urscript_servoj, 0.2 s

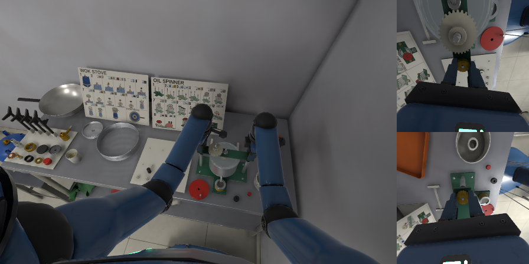R joints -9 22 83 0 -104 -88, 560 -141 195, 0 0 -100, -99 -12 0, 27. L joints -16 24 79 0 -103 88, 561 79 196, 0 0 -100, -95 31 0, 27. Torso joints 835. Base. Camera 103 13 951, 58 10 -81, 17 -98 0
servoj([-0.1522, 0.3782, 1.4445, 0.0029, -1.8228, -1.5404]) # right
rq_move(182) # right
servoj([-0.2764, 0.4202, 1.3841, 0.0046, -1.8049, 1.5379]) # left
rq_move(182) # left
set_torso([0.835])
set_base([0.000, 0.000, 0.0000])

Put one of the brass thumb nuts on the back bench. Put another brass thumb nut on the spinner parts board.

servoj([-0.1507, 0.3821, 1.4448, 0.0020, -1.8288, -2.0208]) # right
rq_move(255) # right
servoj([-0.2796, 0.4230, 1.3871, -0.0023, -1.8145, 2.0190]) # left
rq_move(255) # left
